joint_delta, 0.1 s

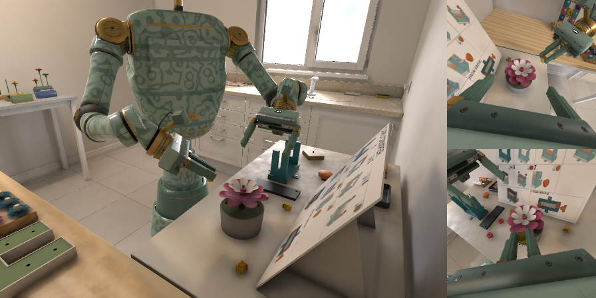R joints 37 21 -23 81 -129 80 -76, 568 -113 1004, 32 77 -56, 92 -38 -1, 17. L joints 41 22 -35 92 -137 72 -47, 560 49 1041, 40 -71 -58, -87 -49 0, 110. Torso joints 422. Base. Camera 1053 -338 1281, -82 44 -38, 46 89 2

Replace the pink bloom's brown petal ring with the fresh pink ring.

R548452488460465505519483 L500500500499501500499500 B500500500
